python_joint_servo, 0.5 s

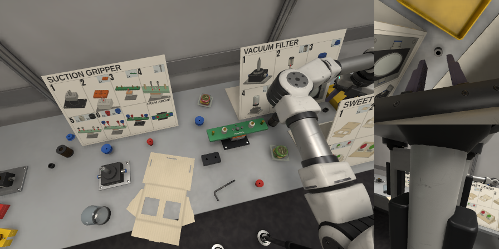R joints 0 94 90 88 86 91 136, 644 -392 68, 0 2 -100, -70 -71 -1, 38. Torso joints 605. Base. Camera 356 293 655, 49 -8 -87, -22 -97 -4
arm.servo_j([0.003, 1.637, 1.574, 1.539, 1.501, 1.586, 2.374])
arm.gripper.move(0.038)
torso.move(0.605)
base.move(0.000, 0.000, 0.000)

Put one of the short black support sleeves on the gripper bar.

arm.servo_j([0.002, 1.624, 1.586, 1.543, 1.515, 1.571, 2.385])
